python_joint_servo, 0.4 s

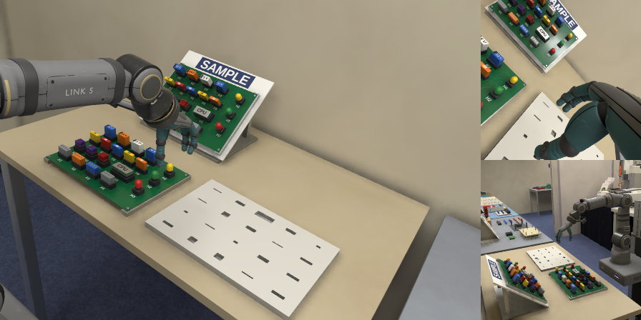R joints -4 -9 -7 108 1 43 -4, 474 -14 150, 2 -1 -100, 100 -2 2, 62, tips 13 2 105, 20 76 105, 5 76 106. Torso joints 428. Base. Camera -52 -471 581, 74 43 -52, 57 -81 14
arm.servo_j([-0.065, -0.161, -0.130, 1.879, 0.010, 0.754, -0.062])
arm.gripper.move(0.062)
arm.move_thumb(0.013, 0.002, 0.105)
arm.move_index(0.020, 0.076, 0.105)
arm.move_middle(0.005, 0.076, 0.106)
torso.move(0.428)
base.move(0.000, 0.000, 0.000)

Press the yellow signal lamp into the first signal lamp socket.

finish()
